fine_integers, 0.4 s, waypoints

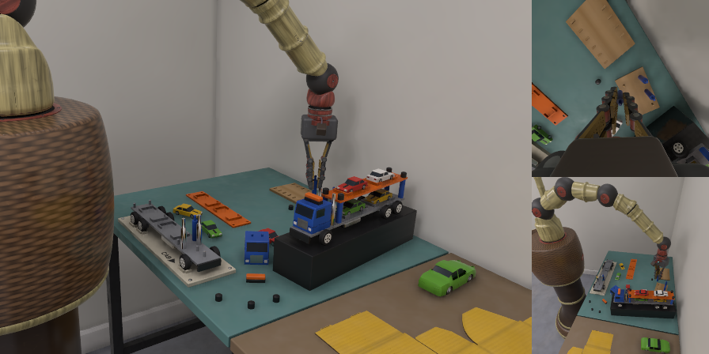R 770 -157 95, 1 0 -100, 67 -74 1, 10. Base. Camera -354 -944 573, 72 62 -33, 66 -75 4
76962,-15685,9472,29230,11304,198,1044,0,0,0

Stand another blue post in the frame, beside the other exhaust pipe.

62172,-11262,13887,28904,12294,80,49,3,3,1
